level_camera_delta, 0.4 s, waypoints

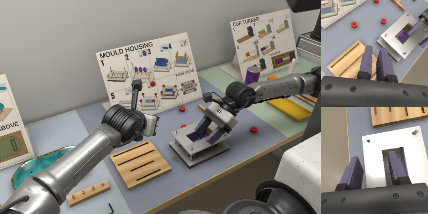R 142 594 662, -65 65 -39, -51 0 86, 48. L -41 499 615, 30 58 76, 93 0 -37, 12. Base. Camera 693, -1 59 81, 100 1 0

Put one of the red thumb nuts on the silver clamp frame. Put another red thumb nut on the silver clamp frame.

R472497621519507459495 L497531548482516524509
